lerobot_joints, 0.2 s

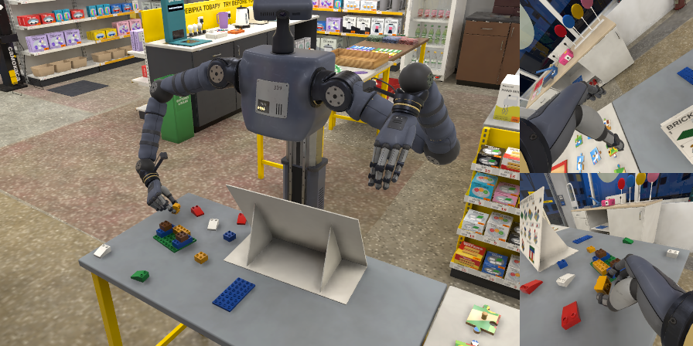R joints 9 74 -65 86 -1 45 89, 312 -311 51, -20 71 -67, 89 42 18, 15, tips 15 26 124, 16 67 125, 7 45 63, -10 43 56, -22 42 51. L joints -3 67 48 119 78 -103 12, 381 476 443, 0 0 -100, -100 0 0, 96, tips 15 12 123, 21 -106 124, 4 -106 125, -13 -107 122, -28 -104 102. Torso joints 777. Base. Camera 1286 760 907, -73 -51 -45, -56 83 -2
{"right_j1.pos": 8.7, "right_j2.pos": 73.9, "right_j3.pos": -65.5, "right_j4.pos": 85.6, "right_j5.pos": -0.6, "right_j6.pos": 45.3, "right_j7.pos": 89.0, "right_grip.pos": 15, "right_thumb_x.pos": 15.3, "right_thumb_y.pos": 26.4, "right_thumb_z.pos": 124.1, "right_index_x.pos": 15.9, "right_index_y.pos": 67.3, "right_index_z.pos": 125.1, "right_middle_x.pos": 6.5, "right_middle_y.pos": 44.6, "right_middle_z.pos": 63.0, "right_ring_x.pos": -10.4, "right_ring_y.pos": 43.3, "right_ring_z.pos": 55.6, "right_little_x.pos": -22.2, "right_little_y.pos": 42.0, "right_little_z.pos": 50.9, "left_j1.pos": -2.8, "left_j2.pos": 67.3, "left_j3.pos": 48.1, "left_j4.pos": 119.4, "left_j5.pos": 77.6, "left_j6.pos": -103.4, "left_j7.pos": 12.0, "left_grip.pos": 100, "left_thumb_x.pos": 15.0, "left_thumb_y.pos": 12.0, "left_thumb_z.pos": 123.1, "left_index_x.pos": 21.1, "left_index_y.pos": -105.7, "left_index_z.pos": 124.2, "left_middle_x.pos": 4.0, "left_middle_y.pos": -106.2, "left_middle_z.pos": 125.3, "left_ring_x.pos": -12.6, "left_ring_y.pos": -106.9, "left_ring_z.pos": 121.5, "left_little_x.pos": -28.2, "left_little_y.pos": -104.4, "left_little_z.pos": 102.2, "t1.pos": 777.3, "forward.pos": 0.0, "left.pos": 0.0, "turn_left.pos": 0.0}

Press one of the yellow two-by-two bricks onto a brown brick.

{"right_j1.pos": 11.5, "right_j2.pos": 71.0, "right_j3.pos": -68.1, "right_j4.pos": 79.9, "right_j5.pos": -2.5, "right_j6.pos": 49.5, "right_j7.pos": 98.6, "right_grip.pos": 0, "right_thumb_x.pos": 17.1, "right_thumb_y.pos": 45.2, "right_thumb_z.pos": 118.6, "right_index_x.pos": 18.2, "right_index_y.pos": 48.4, "right_index_z.pos": 119.4, "right_middle_x.pos": 6.5, "right_middle_y.pos": 44.7, "right_middle_z.pos": 63.0, "right_ring_x.pos": -10.6, "right_ring_y.pos": 43.5, "right_ring_z.pos": 55.4, "right_little_x.pos": -21.5, "right_little_y.pos": 41.2, "right_little_z.pos": 50.8, "left_j1.pos": -2.8, "left_j2.pos": 67.3, "left_j3.pos": 48.1, "left_j4.pos": 119.3, "left_j5.pos": 77.6, "left_j6.pos": -103.4, "left_j7.pos": 12.0, "left_grip.pos": 100, "left_thumb_x.pos": 15.0, "left_thumb_y.pos": 12.0, "left_thumb_z.pos": 123.1, "left_index_x.pos": 21.1, "left_index_y.pos": -105.7, "left_index_z.pos": 124.2, "left_middle_x.pos": 4.0, "left_middle_y.pos": -106.2, "left_middle_z.pos": 125.3, "left_ring_x.pos": -12.6, "left_ring_y.pos": -106.9, "left_ring_z.pos": 121.5, "left_little_x.pos": -28.2, "left_little_y.pos": -104.4, "left_little_z.pos": 102.2, "t1.pos": 777.4, "forward.pos": 0.0, "left.pos": 0.0, "turn_left.pos": 0.0}
